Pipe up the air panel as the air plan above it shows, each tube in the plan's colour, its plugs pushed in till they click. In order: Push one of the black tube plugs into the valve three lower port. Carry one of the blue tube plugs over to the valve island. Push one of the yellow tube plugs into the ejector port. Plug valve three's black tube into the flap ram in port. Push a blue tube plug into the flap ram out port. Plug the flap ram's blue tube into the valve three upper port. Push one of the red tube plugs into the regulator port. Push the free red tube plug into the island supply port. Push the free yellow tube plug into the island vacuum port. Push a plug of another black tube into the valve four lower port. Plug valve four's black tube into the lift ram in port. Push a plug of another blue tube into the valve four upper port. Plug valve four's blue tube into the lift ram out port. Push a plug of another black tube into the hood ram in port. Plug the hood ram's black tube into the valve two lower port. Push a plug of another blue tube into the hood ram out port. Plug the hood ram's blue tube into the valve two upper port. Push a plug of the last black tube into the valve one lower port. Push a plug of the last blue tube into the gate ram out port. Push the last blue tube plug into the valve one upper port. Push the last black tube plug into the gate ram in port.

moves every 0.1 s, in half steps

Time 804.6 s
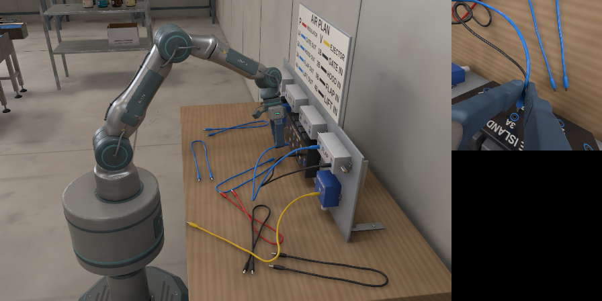C530 R545688584517593468488534593008e453586575

R506494497500500503500
R507496499
R507496499500500503500
R506494497
R507492499
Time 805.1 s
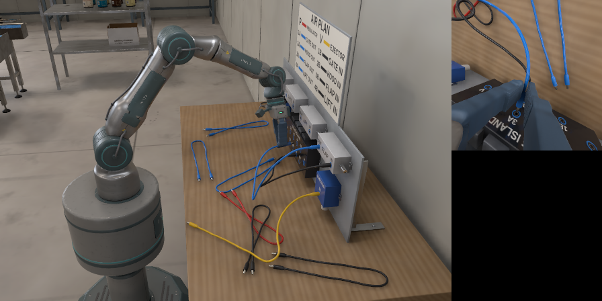C530 R547687584515594468487534593008e455588575

R507494499500500503500
R506496497
R504500499
R501500499
R501500499
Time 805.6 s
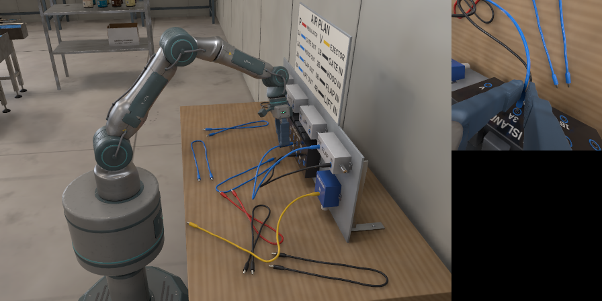C530 R549688584514594468486534593008e457589575

R503500497
R503502497
R503502497
R501500499
R501500499
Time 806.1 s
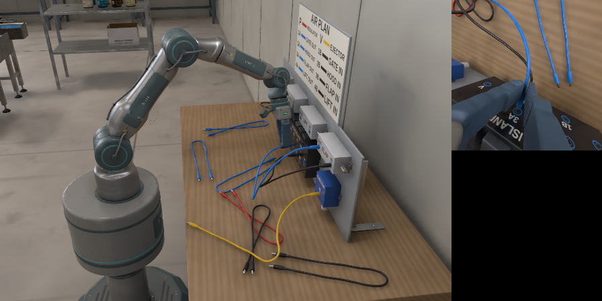C530 R550688584514594468486534593008e458590576

R501502499
R503502497
R503502497
R499496499
hold
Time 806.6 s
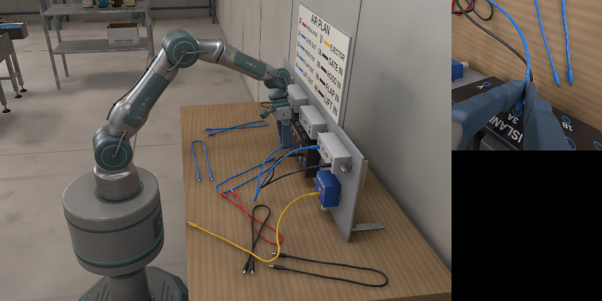C530 R550689584514594468486534593008e459591576

hold
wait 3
R501494499
R506492500
R507492499
R510494499
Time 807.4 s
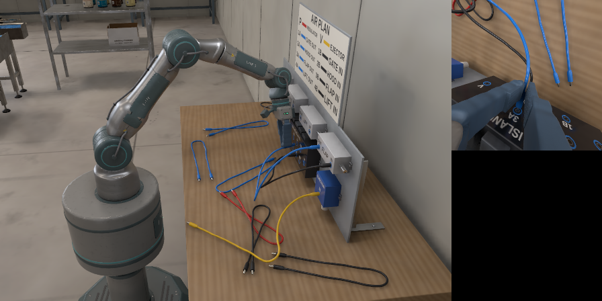C530 R551689584513594468486534593007e459591576

R510494499500500497497
R510494499
hold
R501498499500502500506
R499496499
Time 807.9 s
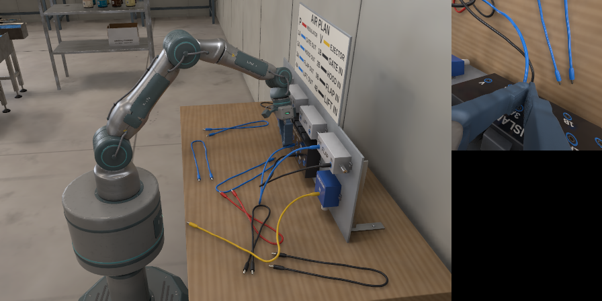C530 R552688584514594468485534593000e460591576

hold
hold
hold
hold
R499498499500500500500
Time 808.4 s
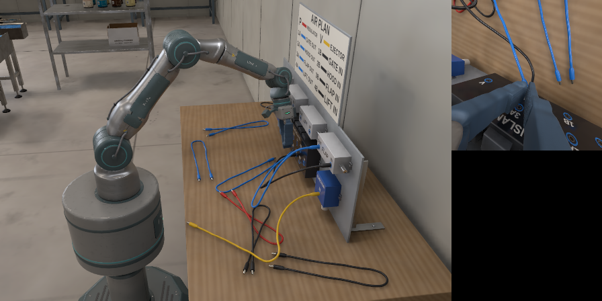C530 R552688584515593468485534593002e460591576

hold
hold
hold
hold
R485494495501498499522
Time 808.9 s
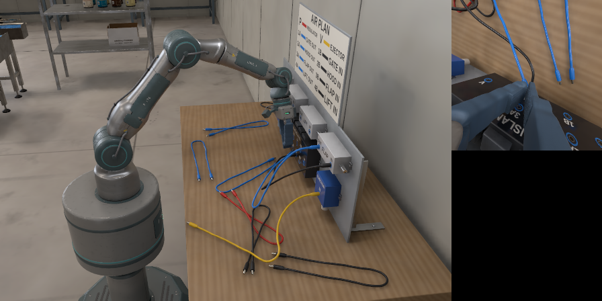C530 R552688584515594468485534593002e460591576

R474492492503492500500
R474492489508480500500
R484498488511468501500
R489500488511462501500
R491500490513462502500
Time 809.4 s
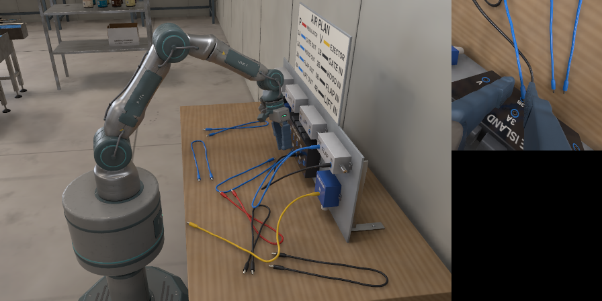C530 R547688582521596480462527588024e452585571

R493500490513464502500
R492502488512464505500
R492502488511462506500
R492502488510464505500
R491502487508474503500
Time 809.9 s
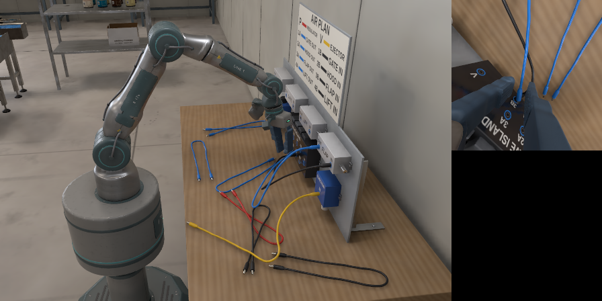C530 R546689579521598497434516573024e449582565

R491502487506484503500
R493500490
hold
hold
R503508494500494500492
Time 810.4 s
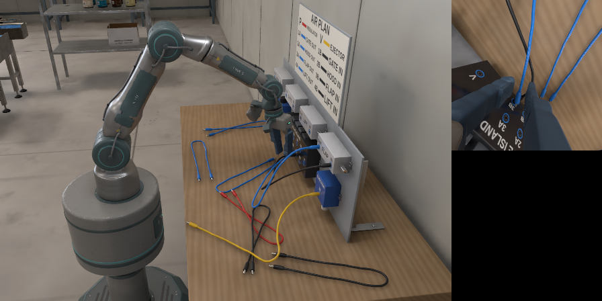C530 R545690578520598500430514570024e449582563

R505520490500488500500
R508526490499488501500
R506526495
R504526499500498500500
R501520499
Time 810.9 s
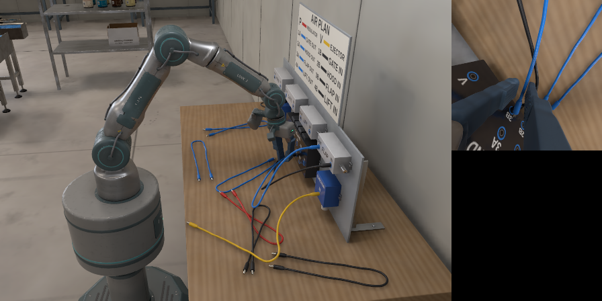C530 R547697576519598501425514564016e454585563

R502510496
R503500494
hold
R501496499
R500498500500500500490
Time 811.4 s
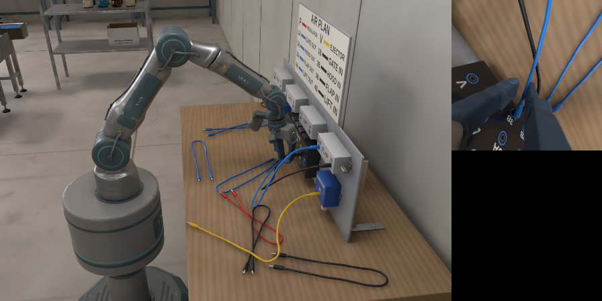C530 R548698575519598501425514565016e455585563

hold
hold
hold
hold
hold
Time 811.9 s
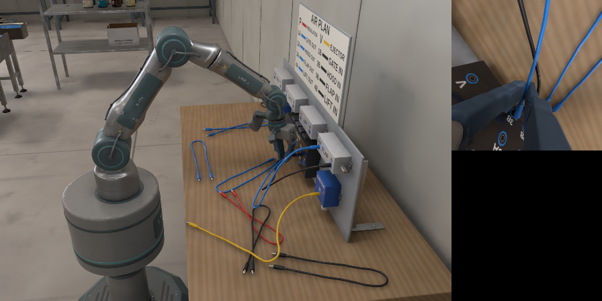C530 R548698575519598501425514565005e455586563

hold
R499496499500500500507
hold
hold
R497498500
